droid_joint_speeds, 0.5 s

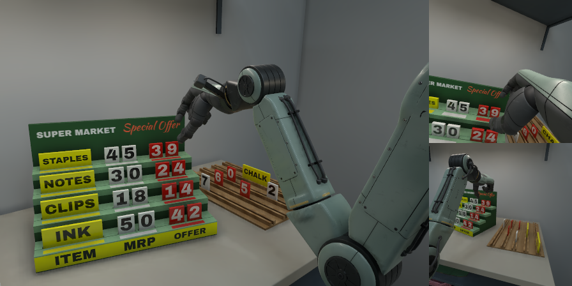R joints -19 10 135 -4 -77 32, 611 203 230, 45 42 -79, 89 -17 41, 37, tips 19 18 149, 20 96 150, 8 53 88, -13 48 79. Torso joints 633. Base. Camera -169 424 416, 90 -35 -27, -36 -93 3

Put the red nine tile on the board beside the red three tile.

[-0.07, 0.09, 0.30, -0.03, -0.51, 0.03, 0.66, 0.000, 0.000, 0.000, 0.000, 0.000, 0.000, 0.000, 0.000, 0.000, 0.000, 0.000, 0.000, 0.000, 0.000, 0.000, 0.000]
